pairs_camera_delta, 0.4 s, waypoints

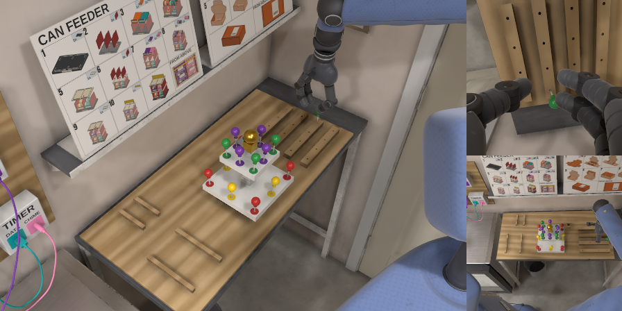R 252 -162 1458, -2 66 75, -65 -58 49, 28, tips 0 -26 176, 15 25 178, -15 25 178. Base. Camera 1091, 1 -70 -71

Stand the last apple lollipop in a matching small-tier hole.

position x=+33 y=-14 z=+80 rotation rx=-3.8 ry=+7.3 rz=+1.0 grip=-1 thumb thumb_x=+0 thumb_y=+1 thumb_z=+0 index index_x=+0 index_y=+0 index_z=+0 middle middle_x=+0 middle_y=+0 middle_z=+0 | base forward=+0 left=+0 turn_left=+0.0
